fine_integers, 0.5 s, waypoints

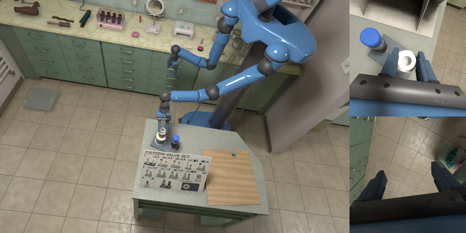R 335 -390 935, 0 0 -100, 0 100 0, 94. L 723 149 1043, 28 55 -79, 89 -46 0, 37. Base. Camera 1170 714 2287, -38 -41 -83, -86 49 15
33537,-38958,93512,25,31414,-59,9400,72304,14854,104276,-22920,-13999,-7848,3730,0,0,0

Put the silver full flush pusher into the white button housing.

33498,-38945,93452,25,31415,-60,9400,72277,14827,103664,-22900,-14023,-7958,4830,-11,-2,0
